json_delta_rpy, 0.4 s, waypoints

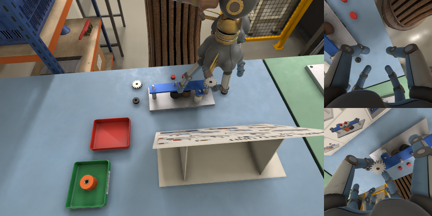R 624 -66 137, -1 -1 -100, -100 -8 1, 41, tips 0 -31 178, 116 0 176, 0 30 178, -116 0 177. L 479 43 108, -1 0 -100, -99 -14 1, 71, tips 0 46 179, 46 0 179, 0 -45 179, -46 0 179. Base. Camera 991 -313 630, -52 9 -85, 22 97 -3

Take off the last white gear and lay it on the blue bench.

{"right": {"position": {"x": 52.0, "y": 69.8, "z": -54.9}, "rotation": {"roll": 0.5, "pitch": -0.7, "yaw": 0.0}, "grip": 0.14, "thumb": {"thumb_x": 0.0, "thumb_y": 8.9, "thumb_z": -4.3}, "index": {"index_x": -0.3, "index_y": 0.0, "index_z": 0.1}, "middle": {"middle_x": 0.0, "middle_y": -13.9, "middle_z": -6.2}, "ring": {"ring_x": -0.7, "ring_y": 0.0, "ring_z": 0.6}}, "left": {"position": {"x": -0.3, "y": 0.3, "z": -0.2}, "rotation": {"roll": -0.1, "pitch": 0.0, "yaw": 0.0}, "thumb": {"thumb_x": 0.0, "thumb_y": 0.1, "thumb_z": 0.0}, "index": {"index_x": -0.1, "index_y": 0.0, "index_z": -0.1}, "middle": {"middle_x": 0.0, "middle_y": -0.1, "middle_z": -0.1}, "ring": {"ring_x": -0.3, "ring_y": 0.0, "ring_z": 0.0}}, "base": {"forward": 0.0, "left": 0.1, "turn_left": 0.0}}
